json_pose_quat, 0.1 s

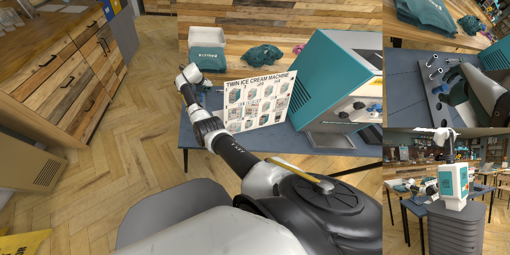R 663 -321 811, -1 0 -100, 39 -92 0, 33, tips 15 23 125, 24 71 125, 6 71 125, -10 40 66, -21 39 60. Base. Head -20 52. Camera 106 -29 1363, 51 -21 -84, -34 -94 3
{"arm": {"position": [0.663, -0.321, 0.811], "rotation": [0.001, 0.980, 0.201, -0.003], "gripper": 0.033, "thumb": [0.015, 0.023, 0.125], "index": [0.024, 0.071, 0.125], "middle": [0.006, 0.071, 0.125], "ring": [-0.010, 0.040, 0.066], "little": [-0.021, 0.039, 0.060]}, "base": [0.000, 0.000, 0.000], "head": [-0.349, 0.902]}

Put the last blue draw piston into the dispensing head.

{"arm": {"gripper": 0.022, "thumb": [0.015, 0.030, 0.124], "index": [0.024, 0.066, 0.125], "middle": [0.006, 0.067, 0.125]}}
